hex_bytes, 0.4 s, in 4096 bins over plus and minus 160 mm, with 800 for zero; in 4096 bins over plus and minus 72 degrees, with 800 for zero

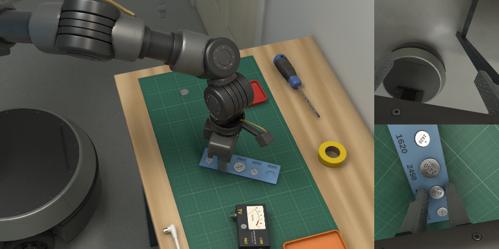R 68 1035 746, 0 100 0, -30 0 -95, 24. L -92 989 1237, 0 100 0, 26 0 -96, 110. Camera 1054, -1 77 63, 100 1 0

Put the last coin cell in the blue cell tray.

6AF663719800846800B5B800800800800800800000
